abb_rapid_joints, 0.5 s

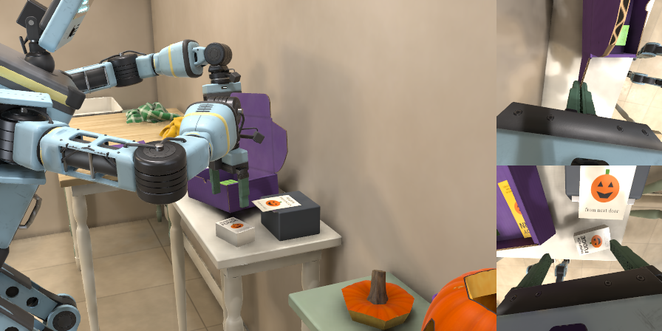R joints 110 51 -73 105 83 -99 39, 519 -266 101, 4 0 -100, 24 -97 1, 110. L joints 128 18 -86 57 101 -92 -52, 650 118 184, 0 -21 -98, -100 3 0, 2. Torso joints 345. Base. Camera 89 -1473 584, 35 88 -30, 93 -38 -2
T_ROB_R: MoveAbsJ [109.8,50.5,-72.7,105.2,83.2,-98.6,38.9], vmax, fine, tool0;
T_ROB_R: g_MoveTo 110.0;
T_ROB_L: MoveAbsJ [128.3,18.5,-85.6,57.1,101.4,-91.6,-51.9], vmax, fine, tool0;
T_ROB_L: g_MoveTo 1.8;
Set_torso [345.1];
Set_base [0.0,0.0,0.0];

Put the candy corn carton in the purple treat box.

T_ROB_R: MoveAbsJ [109.6,54.5,-73.5,103.7,85.1,-98.2,31.3], vmax, fine, tool0;
T_ROB_L: MoveAbsJ [128.2,18.7,-85.7,57.6,101.1,-91.1,-51.7], vmax, fine, tool0;
T_ROB_L: g_MoveTo 0.0;
Set_base [-0.1,0.0,0.0];
